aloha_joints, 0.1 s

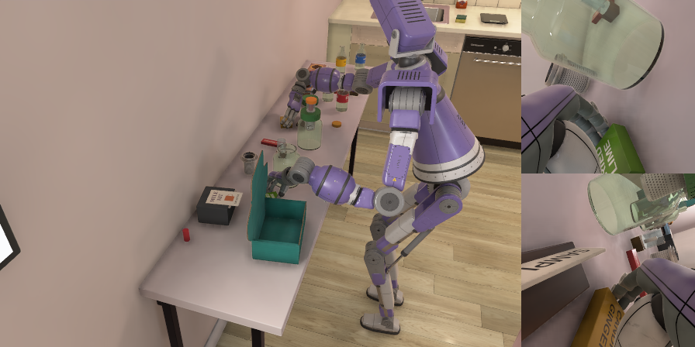R joints 68 34 -26 52 89 -82 -127, 590 -263 17, 46 19 -87, -33 94 3, 80, tips 15 1 124, 21 96 126, 4 96 125, -12 91 122. L joints 18 33 10 110 53 -64 -61, 469 323 16, 37 23 -90, -59 80 -4, 53, tips 14 -12 124, 21 -80 125, 4 -80 125, -12 -75 122. Torso joints 448. Base. Camera 48 1558 1023, 29 -77 -57, -94 -34 -2
[0.318, 0.578, 0.182, 1.927, 0.918, -1.114, -1.057, 0.55, 0.014, -0.012, 0.124, 0.021, -0.080, 0.125, 0.004, -0.080, 0.125, -0.012, -0.075, 0.122, 1.183, 0.596, -0.454, 0.902, 1.560, -1.431, -2.216, 0.83, 0.015, 0.001, 0.124, 0.021, 0.096, 0.126, 0.004, 0.096, 0.125, -0.012, 0.091, 0.122, 0.448, 0.000, 0.000, 0.000]

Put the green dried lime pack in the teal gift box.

[0.319, 0.578, 0.182, 1.925, 0.920, -1.112, -1.059, 0.39, 0.016, -0.024, 0.123, 0.021, -0.073, 0.124, 0.004, -0.076, 0.124, -0.012, -0.074, 0.122, 1.183, 0.595, -0.454, 0.901, 1.560, -1.431, -2.216, 0.68, 0.016, 0.013, 0.125, 0.021, 0.089, 0.127, 0.004, 0.092, 0.125, -0.012, 0.091, 0.122, 0.448, 0.000, 0.000, 0.000]
